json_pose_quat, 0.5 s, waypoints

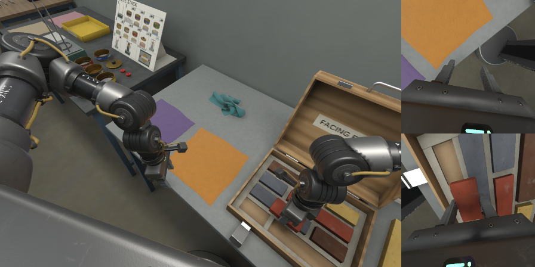R 364 -184 95, -1 0 -100, 89 -45 -1, 50. L 362 210 119, 3 -19 -98, -97 -25 1, 60. Base. Head 17 52. Camera 123 22 708, 59 18 -78, 30 -96 0
{"right": {"position": [0.364, -0.184, 0.095], "rotation": [0.002, -0.851, -0.525, 0.003], "gripper": 0.050}, "left": {"position": [0.362, 0.210, 0.119], "rotation": [0.064, 0.787, -0.610, 0.070], "gripper": 0.060}, "base": [0.000, 0.000, 0.000], "head": [0.301, 0.899]}

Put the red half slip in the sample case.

{"right": {"position": [0.369, -0.104, 0.062], "rotation": [0.001, -0.842, -0.539, -0.001], "gripper": 0.040}, "left": {"position": [0.361, 0.210, 0.119]}, "base": [0.000, 0.000, 0.001], "head": [0.299, 0.900]}
